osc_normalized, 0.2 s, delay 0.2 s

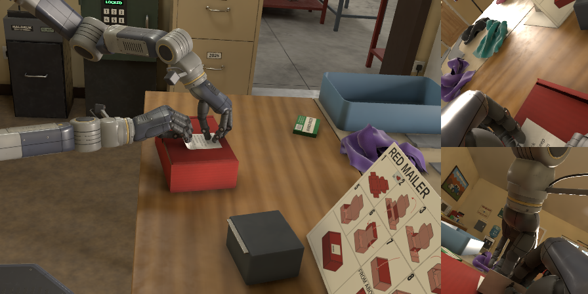R 549 -34 101, 75 26 -61, 62 5 78, 0, tips 16 45 121, 19 55 125, 4 56 125, -13 51 121, -28 53 109. L 622 -24 92, -1 0 -100, -94 35 0, 3, tips 15 -37 125, 21 -55 125, 4 -55 125, -12 -56 121, -28 -59 109. Base. Camera 447 -1111 675, 16 86 -49, 99 -13 9

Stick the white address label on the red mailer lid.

[0.002, 0.003, 0.007, 0.000, 0.000, 0.000, 0.61, -0.008, -0.097, 0.015, 0.004, 0.065, 0.004, 0.000, 0.065, 0.005, 0.000, 0.087, 0.000, 0.000, 0.084, 0.000, 0.002, 0.000, -0.001, 0.000, 0.000, 0.000, 0.94, 0.000, 0.000, 0.000, 0.000, 0.000, 0.000, 0.000, 0.000, 0.000, 0.000, 0.000, 0.000, 0.000, 0.000, 0.000, 0.000, 0.000, 0.000]
